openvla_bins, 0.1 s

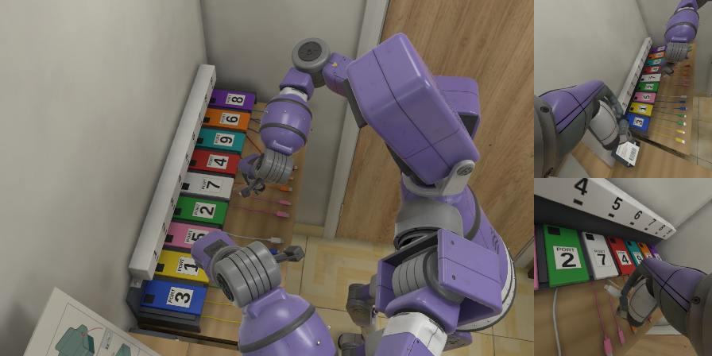R -37 25 1354, 8 57 82, -54 -66 52, 0, tips 17 38 106, 19 52 108, 7 45 63, -10 43 56. L -74 163 888, 0 58 82, 58 67 -47, 4, tips 18 -33 107, 18 -61 108, 6 -43 74, -10 -40 66. Base. Camera 2078, 0 -58 -82

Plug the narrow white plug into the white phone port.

132 130 133 129 144 146 0 128 128 128 128 128 128 128 128 128 128 128 128 128 128 128 128 128 128 12 128 128 128 128 128 128 128 128 128 128 128 128 128 128 128
